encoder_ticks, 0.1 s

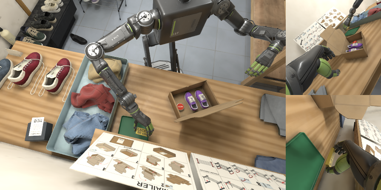R joints 79 75 -99 98 69 -17 -40, 560 -396 125, 61 -33 -72, 49 87 2, 68, tips 15 6 124, 21 92 126, 4 87 125, -12 84 122, -28 86 110. L joints 14 49 17 107 101 -85 -42, 423 307 232, 20 -36 -91, -45 79 -41, 49, tips 15 -15 124, 21 -79 125, 4 -79 125, -12 -80 122, -27 -81 109. Torso joints 432. Base. Camera 685 -418 1078, -33 9 -94, 29 96 -1
2950,2906,925,3163,2837,1859,1595,68,15,6,124,21,92,126,4,87,125,-12,84,122,-28,86,110,2208,2607,2240,3268,3193,1077,1573,49,15,-15,124,21,-79,125,4,-79,125,-12,-80,122,-27,-81,109,432,0,0,2048

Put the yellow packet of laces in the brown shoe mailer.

2879,2911,1001,3259,2557,1775,1893,53,15,14,125,21,85,126,4,86,125,-12,84,122,-28,86,110,2208,2607,2241,3268,3193,1076,1573,49,16,-15,124,21,-79,125,4,-79,125,-12,-80,122,-27,-81,109,432,0,0,2048
